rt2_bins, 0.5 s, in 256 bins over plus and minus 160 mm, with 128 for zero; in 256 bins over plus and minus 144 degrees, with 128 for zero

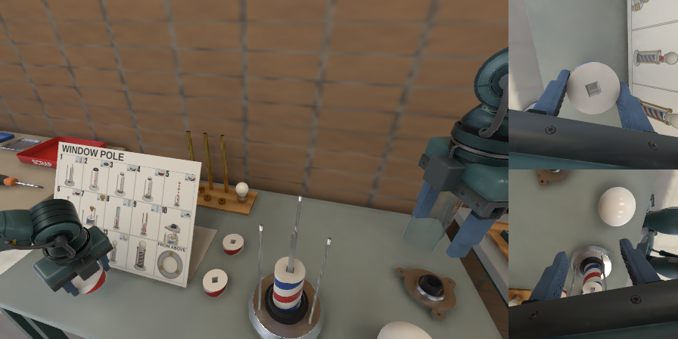R 330 -310 290, -1 0 -100, -100 9 1, 64. L 485 301 67, 21 17 -96, 75 -66 5, 57. Base. Head -8 32. Camera 118 -12 546, 84 -12 -53, -14 -99 0

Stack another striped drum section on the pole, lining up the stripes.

0 128 128 128 128 128 128 106 112 54 204 119 133 165 127 128 128 128 128 128
